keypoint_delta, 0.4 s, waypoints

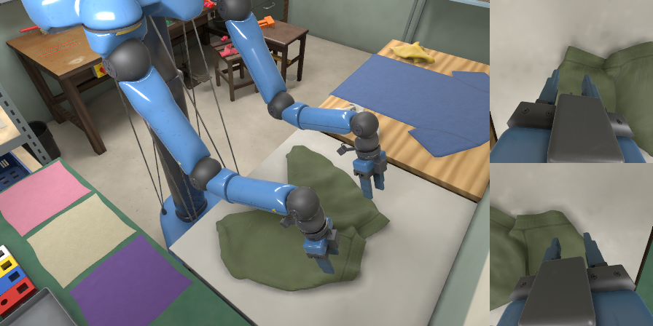R 200 787 395, 39 91 -16, -38 0 -92, 46. L 377 787 627, 26 91 -33, -80 0 -60, 46. Base. Camera 1047, -2 72 69, 100 3 0

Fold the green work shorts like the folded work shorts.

R526514497496501530502501494 L515515484494501499501502509 B500500500
